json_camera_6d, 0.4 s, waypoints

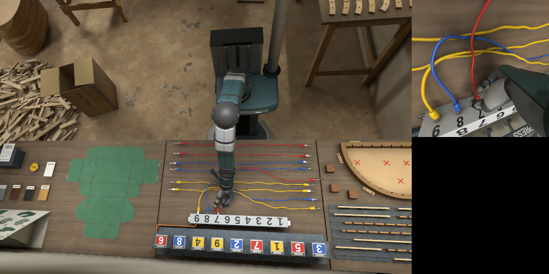R 65 353 1319, -52 83 20, 71 29 64, 12, tips 15 28 125, 15 66 125, 6 43 74. Base. Camera 1388, -14 -37 -92
{"arm": {"position": [0.065, 0.353, 1.319], "rotation": [-0.475, -0.475, 0.741, 0.713, 0.285, 0.640], "gripper": 0.012, "thumb": [0.015, 0.028, 0.125], "index": [0.015, 0.066, 0.125], "middle": [0.006, 0.043, 0.074]}, "base": [0.000, 0.000, 0.000]}

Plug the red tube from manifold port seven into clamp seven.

{"arm": {"position": [0.111, 0.298, 1.281], "rotation": [-0.363, -0.472, 0.804, 0.785, 0.309, 0.536], "gripper": 0.012, "thumb": [0.015, 0.028, 0.125], "index": [0.015, 0.066, 0.125], "middle": [0.006, 0.043, 0.074]}, "base": [0.000, 0.000, 0.000]}
